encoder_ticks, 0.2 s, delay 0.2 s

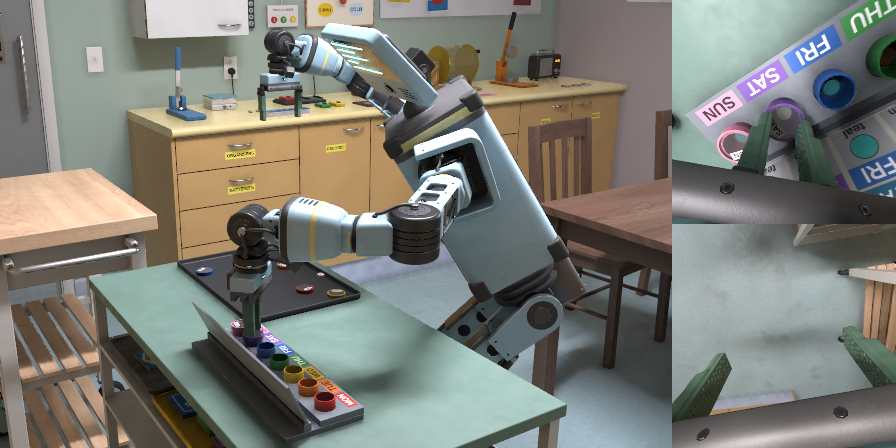R joints 156 49 -97 82 -70 111 -95, 524 -342 335, 1 0 -100, 76 65 1, 110. L joints 101 80 -69 91 86 -90 1, 471 546 60, 1 0 -100, 17 98 0, 24. Torso joints 336. Base. Camera 223 1935 702, 6 -95 -29, -100 -6 0
3822,2607,948,2984,1251,3314,973,110,3202,2953,1259,3086,3028,1021,2059,24,336,0,0,2048

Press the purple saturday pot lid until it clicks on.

3821,2604,948,2981,1251,3314,973,110,3185,2950,1253,3080,3024,1042,2056,24,336,0,0,2048
